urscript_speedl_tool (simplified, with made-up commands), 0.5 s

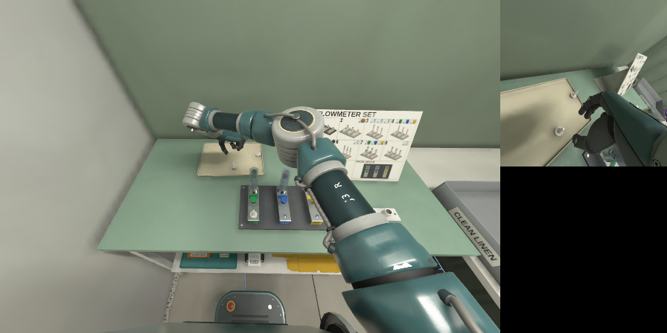R -76 490 502, 1 100 0, 87 0 49, 38, tips 15 20 125, 24 73 125, 7 73 125, -10 40 66, -21 39 59. Base. Camera 1476, 0 77 64, 100 0 0

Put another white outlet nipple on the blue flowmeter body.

speedl(in_tool([0.007, 0.005, 0.114, -0.01, -0.01, -0.42]), a=5)
rq_move(155)
set_thumb([0.000, 0.000, 0.000])
set_index([0.000, 0.000, 0.000])
set_middle([0.000, 0.000, 0.000])
set_ring([0.000, 0.000, 0.000])
set_little([0.000, 0.000, 0.000])
set_base([0.000, 0.000, 0.000])
